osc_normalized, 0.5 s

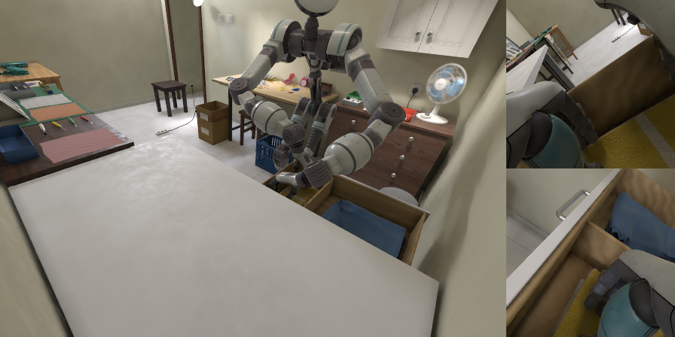R 555 312 61, -1 -21 -98, 1 98 -21, 36, tips 21 30 153, 30 87 154, 6 86 154. L 724 313 64, 1 -13 -99, 0 99 -13, 28, tips 22 -34 153, 30 -82 155, 6 -83 154. Base. Camera 1442 705 736, -65 -52 -55, -65 76 5

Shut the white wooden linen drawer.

[0.002, 0.012, 0.104, 0.009, -0.003, 0.000, 0.39, 0.000, 0.000, 0.000, 0.000, 0.000, 0.000, 0.000, 0.000, 0.000, -0.007, 0.014, 0.094, 0.000, 0.000, 0.000, 0.52, 0.000, 0.000, 0.000, 0.000, 0.000, 0.000, 0.000, 0.000, 0.000, 0.000, 0.000, 0.000]
